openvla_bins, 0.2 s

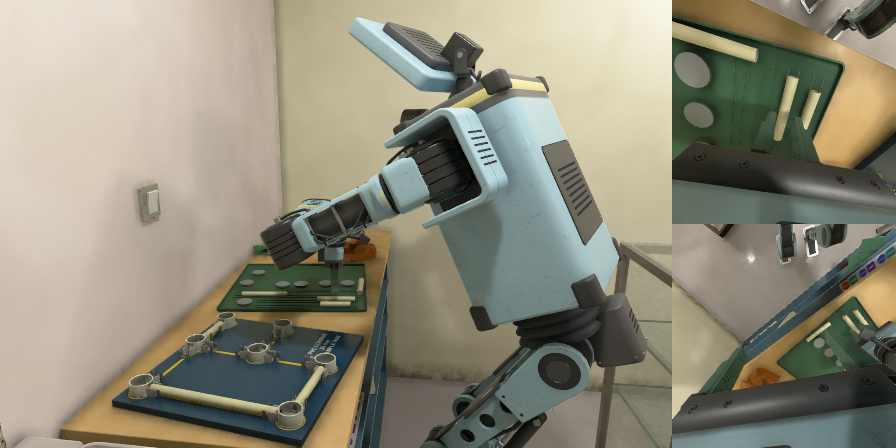R 227 -84 1397, 2 97 23, -58 20 -79, 110. L -3 175 1338, 1 98 22, -4 22 -97, 22. Base. Camera 1249, -2 -97 -23

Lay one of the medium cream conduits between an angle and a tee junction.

128 128 128 128 128 128 255 130 137 131 128 128 128 52 128 128 128
